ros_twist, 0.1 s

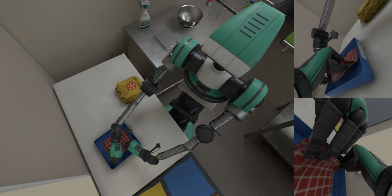R 708 -133 880, 52 1 -86, 38 89 24, 0, tips 8 40 125, 18 49 125, 3 53 128, -13 47 121, -27 49 109. L 587 -126 880, 28 -46 -84, 10 89 -45, 0, tips 14 -41 125, 19 -54 127, 3 -51 127, -13 -47 122, -28 -49 109. Base. Camera 639 19 1916, -35 -26 -90, -68 74 5

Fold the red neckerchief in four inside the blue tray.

right_twist: {linear: {x: 0.005, y: 0.025, z: -0.010}, angular: {x: 0.00, y: 0.00, z: 0.00}}
right_gripper: {position: 0.000}
right_thumb: {thumb_x: 0.000, thumb_y: 0.000, thumb_z: 0.000}
right_index: {index_x: 0.000, index_y: 0.000, index_z: 0.000}
right_middle: {middle_x: 0.000, middle_y: 0.000, middle_z: 0.000}
right_ring: {ring_x: 0.000, ring_y: 0.000, ring_z: 0.000}
right_little: {little_x: 0.000, little_y: 0.000, little_z: 0.000}
left_twist: {linear: {x: 0.004, y: 0.024, z: -0.005}, angular: {x: -0.04, y: 0.03, z: 0.00}}
left_gripper: {position: 0.000}
left_thumb: {thumb_x: 0.000, thumb_y: 0.000, thumb_z: 0.000}
left_index: {index_x: 0.000, index_y: 0.000, index_z: 0.000}
left_middle: {middle_x: 0.000, middle_y: 0.000, middle_z: 0.000}
left_ring: {ring_x: 0.000, ring_y: 0.000, ring_z: 0.000}
left_little: {little_x: 0.000, little_y: 0.000, little_z: 0.000}
cmd_vel: {linear: {x: 0.000, y: 0.000}, angular: {z: 0.00}}
